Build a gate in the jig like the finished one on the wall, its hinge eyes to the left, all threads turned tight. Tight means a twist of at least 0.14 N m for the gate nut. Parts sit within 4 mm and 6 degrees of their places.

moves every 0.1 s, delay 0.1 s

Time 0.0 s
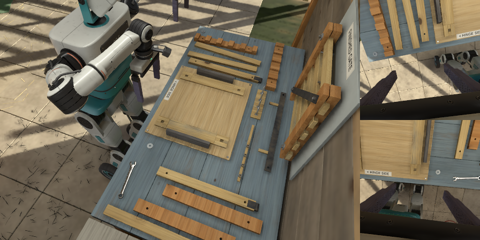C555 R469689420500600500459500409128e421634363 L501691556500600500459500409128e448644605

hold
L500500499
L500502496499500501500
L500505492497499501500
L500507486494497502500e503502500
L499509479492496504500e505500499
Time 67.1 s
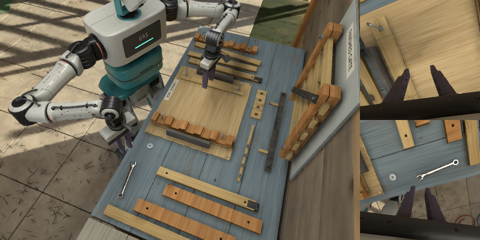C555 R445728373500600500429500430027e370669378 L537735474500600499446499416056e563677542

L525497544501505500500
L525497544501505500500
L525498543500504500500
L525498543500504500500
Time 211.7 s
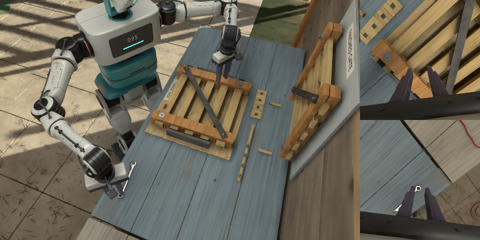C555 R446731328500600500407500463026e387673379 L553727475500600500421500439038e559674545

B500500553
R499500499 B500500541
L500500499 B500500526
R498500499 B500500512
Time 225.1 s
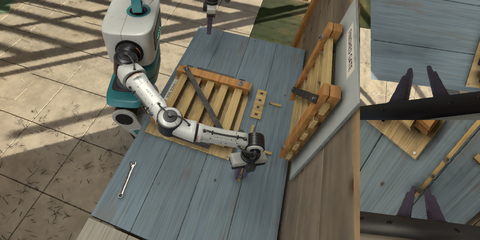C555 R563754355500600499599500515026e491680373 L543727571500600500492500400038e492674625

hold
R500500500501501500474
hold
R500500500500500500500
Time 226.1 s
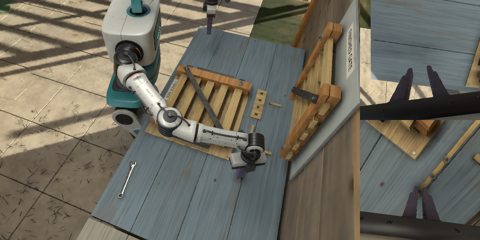C555 R563754355500600500599500515012e491680373 L543727571500600500492500400038e492674625

R500478501500496500500 L514501469500489500500
R499470505500489500500 L517501463500481500500
R498466510500481500500 L517501464500473500500
R496467516500475500500 L517501464500470500500
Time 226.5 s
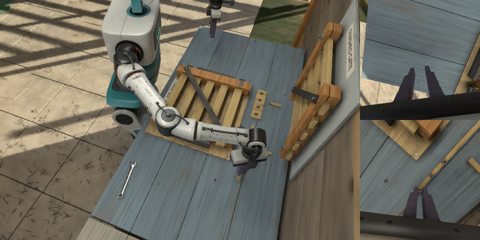C555 R563748356500600500598500520012e489677372 L547728562500600500504500400028e502675618

R495473522500472501500 L517502464500470500500
R495480528500470501500 L517502463500470499500e526499472
R494486532500470501500 L517501464499470499500
R493492534501470500500 L517501464499470499500
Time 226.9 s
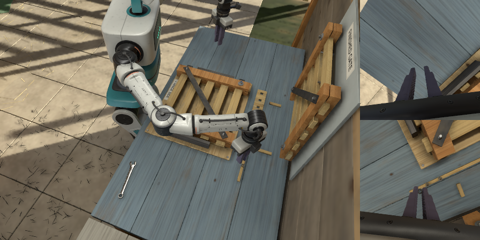C555 R562733366500600499579500561012e486673370 L555728544499600501552501415023e516676605

R493496535501470500500 L517501464500470499500
R493499535501471501500e499496499 L517501463500470499500
R493500536501471501500e502498501 L516501463499470500500
R494500536500470500500e502500501 L517501464499470500500
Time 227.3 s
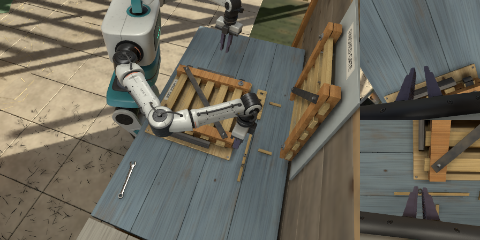C555 R558731381500600500544500590012e485673369 L563729528500600501585501447023e525676591

R493501536500470500500 L517502464500470499500
R493499535501470501500 L517502464500470499500
R493500535501472501500 L517501464500471499500
R493500536500479500500 L516501465500478499500
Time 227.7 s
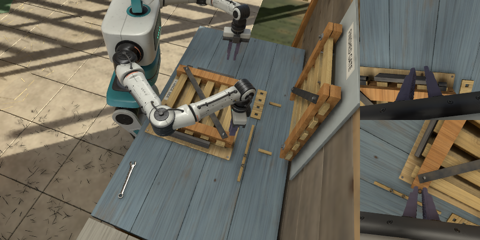C555 R556731395500600499504501600012e486673369 L569729513499600500599501485023e531676574

R493500535500487500500 L515501467499487499500
R496500521501494500500 L509501480499494499500
R499500507 L503500494
hold
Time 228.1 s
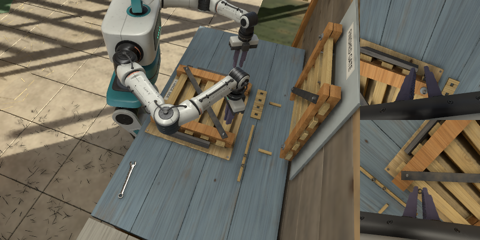C555 R553731410500600500475501597012e489674371 L576730498499600500599501515023e533675559

R500500499500500500500
L500500500
B500500498
R500500500 B502500488
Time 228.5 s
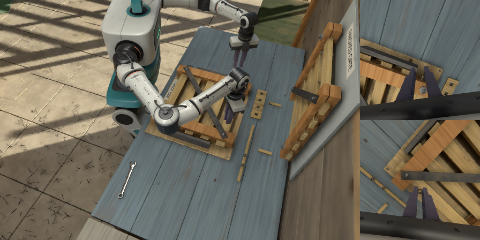C555 R553731410500600500475500597012e489674371 L576730498500600500599500515023e533675559

B506500472
R500501499 L500500498 B509500458
R500501498 B509499453
L500500499 B507499460
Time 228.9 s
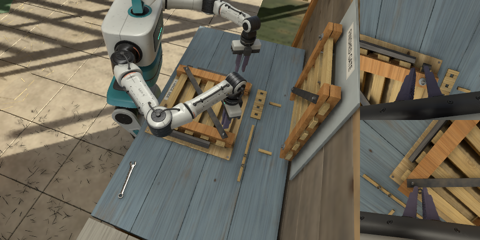C555 R548731402500600500483500599012e481674368 L578730487500600500600500507023e540675551

B504500478
L500500502
R501499503 L501500503
hold
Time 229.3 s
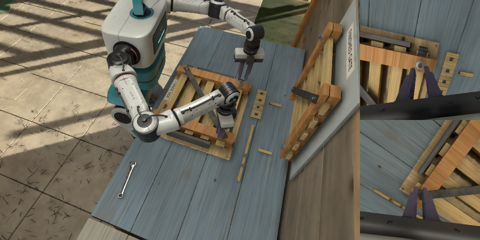C555 R542731393501600500491500600012e473674364 L579730476500600500600500499023e546675542

hold
hold
hold
R501501501 L500501500
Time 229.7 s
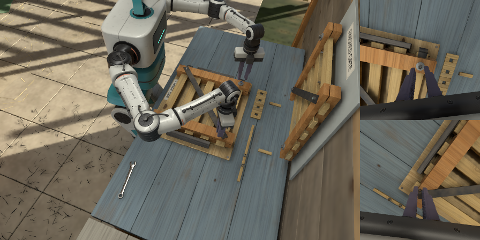C555 R542731393500600500490500600012e474674364 L579730477500600500600500499023e546675543

R508504506 L501509500
R514508512 L501516500
R513511511 L501517501
R508510506 L500514500
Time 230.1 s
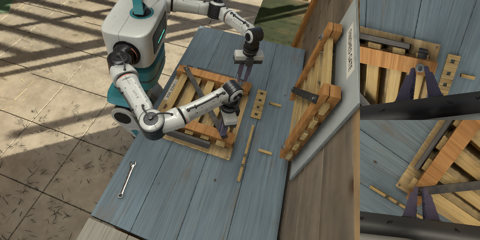C555 R546733397500600500490500600012e477675366 L579735477500600500600500499023e546677543

R504506502 L500507500
L500502500
hold
hold
hold
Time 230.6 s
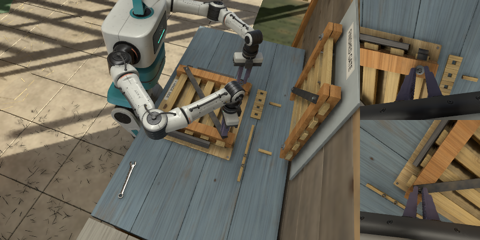C555 R548736398500600500490500600012e479676368 L579737477500600500600500499023e546679543

R500501500
R500503500
R500504500
R500505500
R500504500
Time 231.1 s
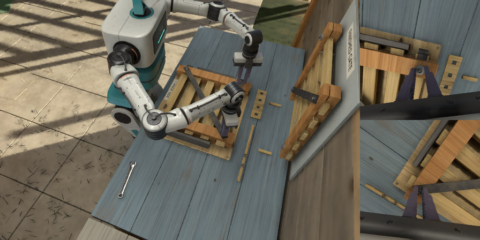C555 R548737398500600500490500600012e479676368 L579737477500600500600500499023e546679544

R500502500
R500500500
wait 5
L500500500500500500477
hold
hold
hold
hold
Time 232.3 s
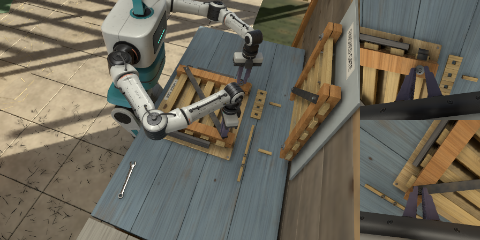C555 R548738398500600500490500600012e479677368 L579737477500600500600500499014e546679544

hold
R500500500500506500500 L500500500500507500500
R500500500500526500500 L500500500500527500500
R500500500500545500500 L500500500500544500500
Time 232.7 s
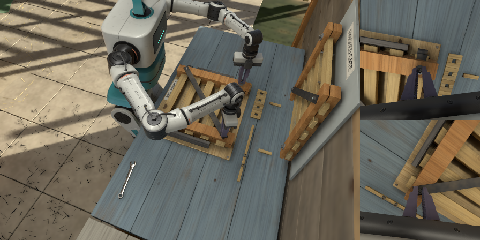C555 R548738398500600500500500600012e479677368 L579737477500600500599500489012e546679544

R500500500500551500500 L500500500500551500500
R500500500500552500500 L500500500500552500500e501494500
R500500500500552500500e500500500 L500500500500552500500
R500500500500552500500 L500500500500553500500
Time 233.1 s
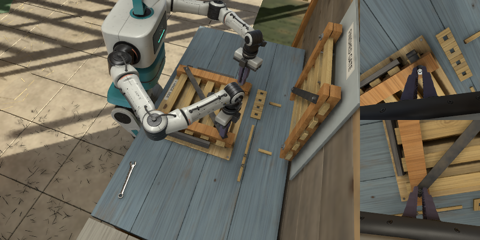C555 R548738398500600500570500571012e479678368 L579737477500600500564500423012e546678544

R500500500500553500500 L500500500500553500500
R500500500500553500500 L500500500500552500500
R499500500500552500500e500499500 L500500500500552500500
R499500500500552501500 L500500500500553499500
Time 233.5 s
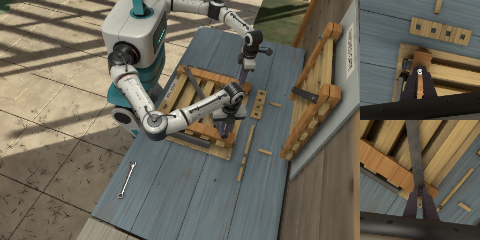C555 R548738398500600500600500499012e479679368 L579737477499600500488500401012e546677544

R499500500500552501500 L500500500500553499500
R499500500500552500500 L500500500500552500500e500497501
R499500500500553500500 L501500500500552500500
R499500500501553501500e500500500 L501500500500552500500
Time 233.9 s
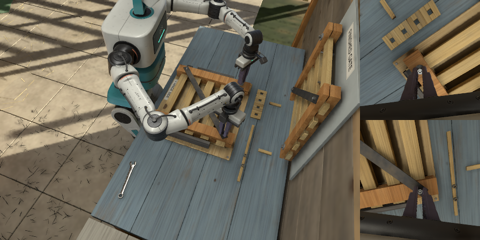C555 R548738398501600499576499435012e479679368 L579737477500600500427500432012e546676544

R499500500501552501500 L500500500499552499500
R499500500500552501500 L500500499499553499500e500498503
R499500500500553500500 L500500499500553499500
R499500500500553500500 L500500499500552500500
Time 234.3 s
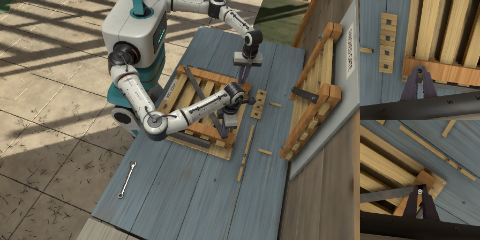C555 R548738398500600499495499400012e480680368 L579737477500600500401500516012e546675544

R499500500501552501500e501500500 L500500500499552500500e500497500
R499500500501552501500 L500500500499553500500
R499500501500552500500 L500500499499553499500
R499501501500552500500 L500501499499552499500
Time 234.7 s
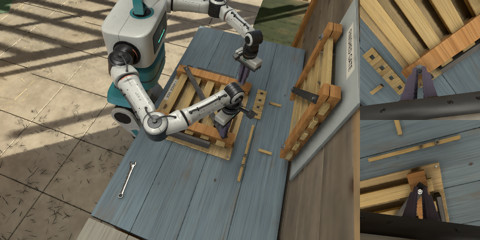C555 R548738398500600500424500434012e479680368 L579737477500600500443500582012e546674544

R500501501501553500500 L500500499499552500500e500497502
R500501501501553501500e500499500 L500500500500552500500
R500501501501552501500 L500500499500552500500
R500500500500545500500 L500500499499546500500
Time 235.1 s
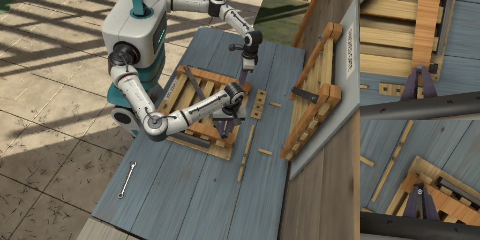C555 R548738398500600500400500509012e480681368 L579737477500600501520499598012e546673544

R499500500500526500500 L500500500499526500500
L500500500499508500500
hold
hold
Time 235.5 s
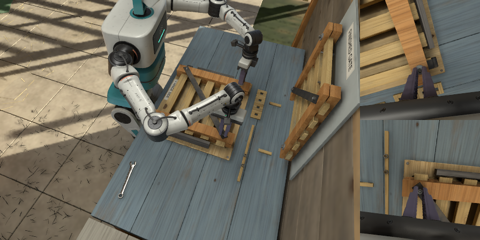C555 R548738398500600499409500541012e480681368 L579738477500600500551500586012e546674544

R500500500500500500510 L500500499500500500510
R500500500500500500509 L500500499500500500509
hold
hold
hold
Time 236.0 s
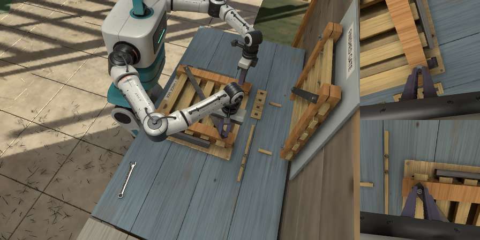C555 R548738398500600499409501541022e479682368 L579738477500600500551500586012e546674544

hold
R500500500500494500500 L500501501500493500500
R500500500500474500500 L500501501500473500500
R500500500500455500500 L500500501500455500500e500498502
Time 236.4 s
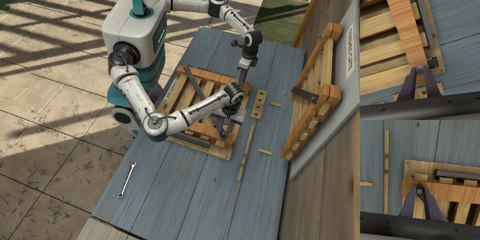C555 R548738398500600499408500540021e480682368 L579738477500600500550500587021e546674544

R500500500500448500500 L500500500500449500500
R500500500500448500500 L500500500500448500500
R500500500500448501500 L500500500500447501500
R500500500500448501500e501496500 L500500500500447501500
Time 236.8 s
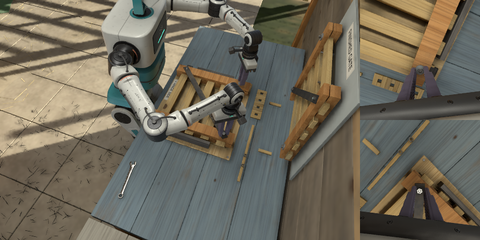C555 R548738398500600500406500465021e479681368 L579738477500600500476500597021e546674544

R500500500500447500500 L500500500500448500500
R500500500500447500500 L500500500500448500500e500500501
R500500500500448500500 L500500500500448500500
R500500500500448500500 L500500500500448500500
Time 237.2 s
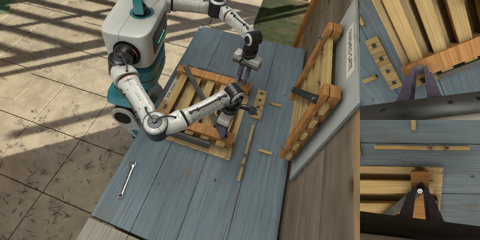C555 R548738398500600500460500408021e479680368 L579738477500600500413500549021e546675544

R500500500500448500500 L500500500500447501500
R500500500500448500500e500496499 L500500500500447501500e499499500
R500500500499447500500 L500500500501448500500
R500500500499447499500 L500500500501448500500
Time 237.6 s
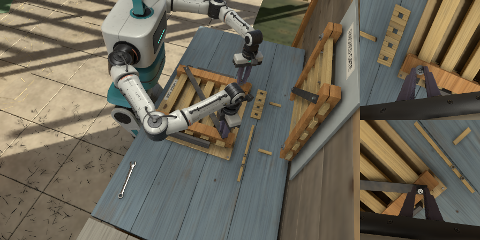C555 R548738398500600500538500408021e480679368 L579738477500600499404500471021e546676544

R500500500500448500500 L500500500500448500500
R500500500500448500500 L500500500500448500500e500501500
R500500500500448500500e499497499 L500500500500447500500
R500500500500448500500 L500500500500447500500
